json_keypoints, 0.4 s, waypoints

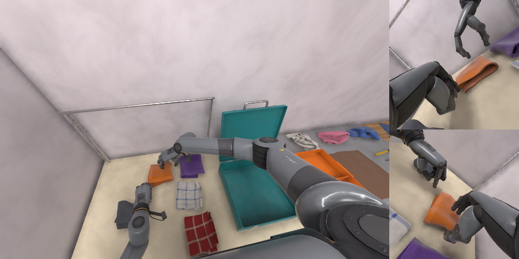R 535 64 77, 0 6 -100, 3 100 6, 56, tips 16 11 124, 27 83 125, 6 83 125, -16 83 121. L 429 178 44, 48 6 -87, -87 -10 -48, 0, tips 23 -44 81, 24 -48 124, 6 -44 75, -13 -40 67. Base. Head -10 45. Camera 130 -14 758, 70 -12 -71, -17 -98 0
{"right": {"points": [534.6, 56.5, 197.0, 533.8, 26.1, 74.8, 536.3, 101.8, 79.6], "thumb": [16.5, 10.6, 123.7], "index": [26.8, 82.9, 124.8], "middle": [5.6, 83.1, 125.1], "ring": [-15.8, 82.8, 121.2]}, "left": {"points": [371.0, 170.9, 149.4, 420.1, 176.8, 39.5, 437.5, 178.8, 49.2], "thumb": [23.4, -43.9, 80.7], "index": [23.6, -48.1, 124.2], "middle": [5.6, -44.0, 75.1], "ring": [-13.1, -40.2, 67.2]}, "base": [0.0, 0.0, 0.000], "head": [-0.174, 0.786]}

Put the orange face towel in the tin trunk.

{"right": {"points": [535.0, 58.4, 208.6, 533.5, 24.7, 87.3, 536.0, 100.7, 90.1], "thumb": [16.6, 10.3, 123.7], "index": [26.9, 83.1, 124.8], "middle": [5.6, 83.2, 125.0], "ring": [-15.9, 83.0, 121.2]}, "left": {"points": [371.2, 170.5, 149.7, 420.0, 176.7, 39.8, 437.4, 178.8, 49.5], "thumb": [23.4, -44.1, 80.8], "index": [23.5, -48.0, 123.8], "middle": [5.6, -44.0, 75.0], "ring": [-12.6, -40.6, 67.2]}, "base": [0.4, 0.0, 0.001]}
